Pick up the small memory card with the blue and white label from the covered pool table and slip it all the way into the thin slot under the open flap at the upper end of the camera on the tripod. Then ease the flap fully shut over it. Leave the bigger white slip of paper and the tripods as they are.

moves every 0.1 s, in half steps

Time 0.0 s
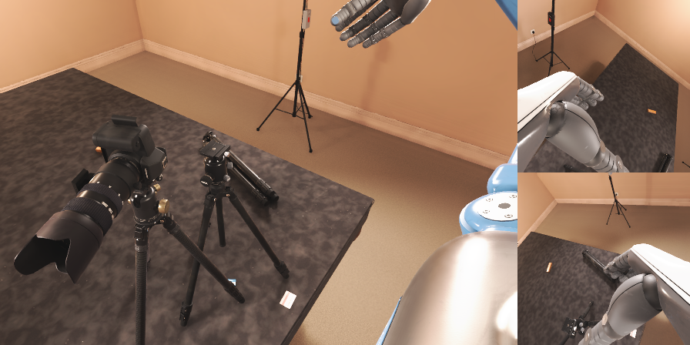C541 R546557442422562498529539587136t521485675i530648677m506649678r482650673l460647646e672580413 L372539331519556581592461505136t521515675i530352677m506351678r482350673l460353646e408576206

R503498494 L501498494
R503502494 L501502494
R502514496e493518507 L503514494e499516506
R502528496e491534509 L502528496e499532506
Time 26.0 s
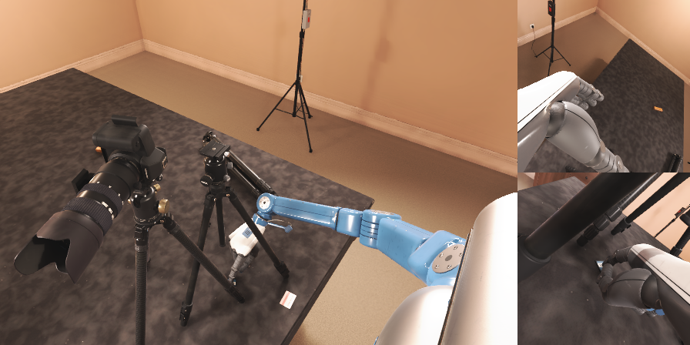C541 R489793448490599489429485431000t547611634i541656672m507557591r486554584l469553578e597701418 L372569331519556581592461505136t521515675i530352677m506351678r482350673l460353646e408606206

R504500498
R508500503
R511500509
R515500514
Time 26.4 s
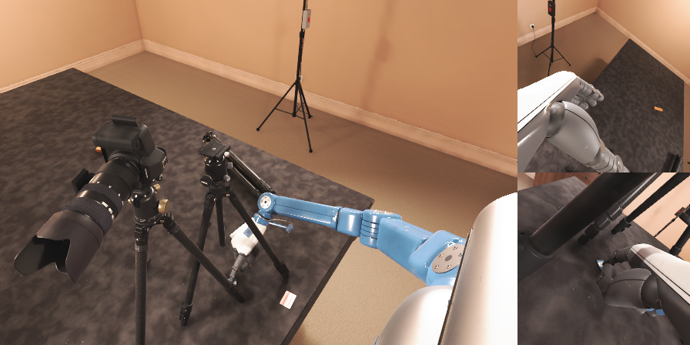C541 R490793449490599489429485431000t547611634i541658672m507557591r486554584l469553578e598701418 L372569331519556581592461505136t521515675i530352677m506351678r482350673l460353646e408606206

R518500516i500497501
R522500520
R528500525i500496501
R531500531
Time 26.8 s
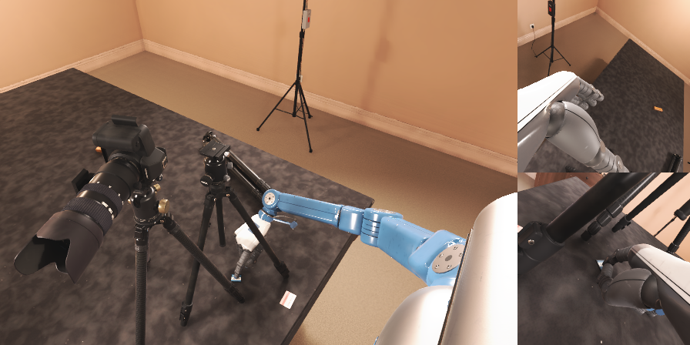C541 R495793454490599489429485431000t547611634i541657671m507557591r486554584l469553578e598700418 L372569331519556581592461505136t521515675i530352677m506351678r482350673l460353646e408606206

R533500534i499495502
R533500534
R535500534
R535500534
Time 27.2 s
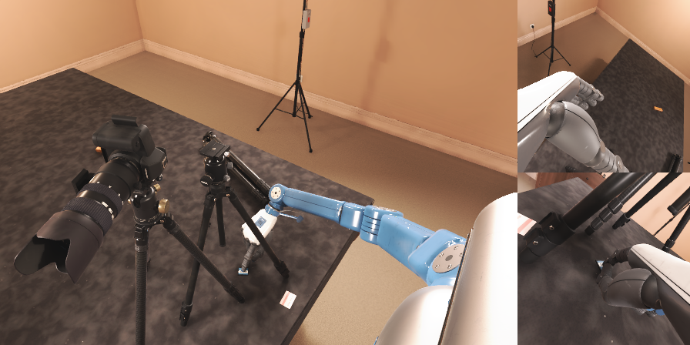C541 R502793462489599489429485431000t547611634i541657672m507557591r486554584l469553578e598699420 L372569331519556581592461505136t521515675i530352677m506351678r482350673l460353646e408606206

R535500534
R533500532i500495502
R533500534
R533500534
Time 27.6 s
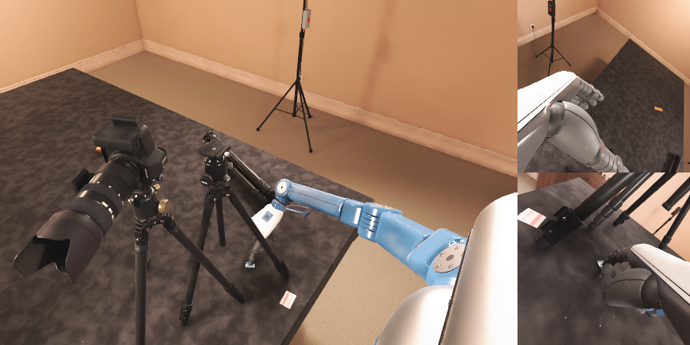C541 R508793469489599489429484431000t547611634i541657672m507557591r486554584l469553578e597697421 L372569331519556581592461505136t521515675i530352677m506351678r482350673l460353646e408606206

R535500532i499494502
R535500532
R533500534
R531500531i499495502
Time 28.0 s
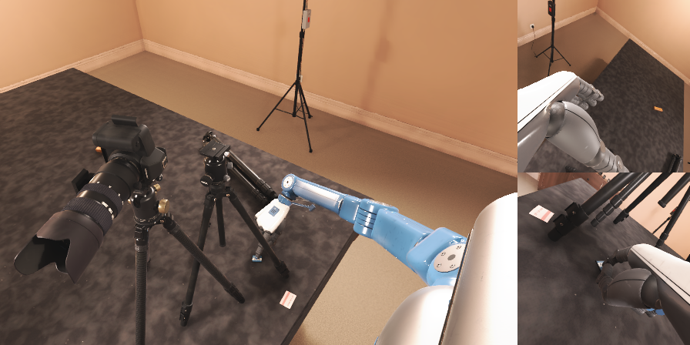C541 R515793477489599489429484431000t547611634i541656672m507557591r486554584l469553578e594695422 L372569331519556581592461505136t521515675i530352677m506351678r482350673l460353646e408606206

R529500527
R526500523
R520500518
R517500514
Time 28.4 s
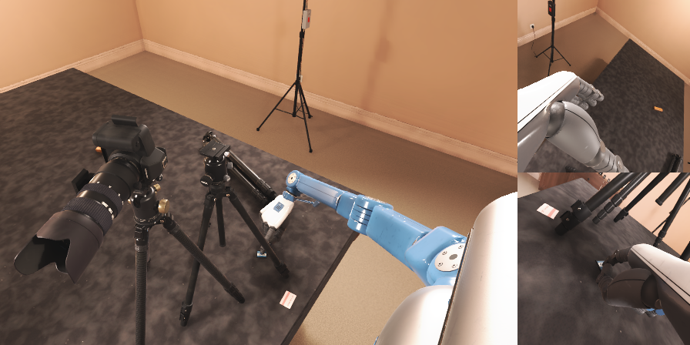C541 R520793482489599489429484432000t547611634i541657672m507557591r486554584l469553578e589693424 L372569331519556581592461505136t521515675i530352677m506351678r482350673l460353646e408606206

R513500507
R508500503i500494502
hold
R502500498
hold
